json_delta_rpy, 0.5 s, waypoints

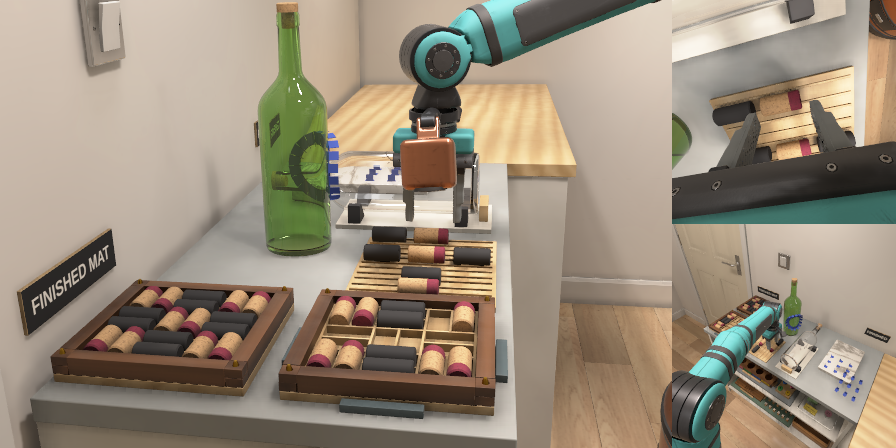R 642 352 57, 0 0 -100, -98 -20 0, 57. Camera 339 1398 405, 38 -87 -32, -92 -39 -3

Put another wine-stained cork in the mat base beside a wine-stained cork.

{"arm": {"position": {"x": 0.9, "y": -2.1, "z": -18.9}, "rotation": {"roll": 0.1, "pitch": -0.3, "yaw": 0.7}}}
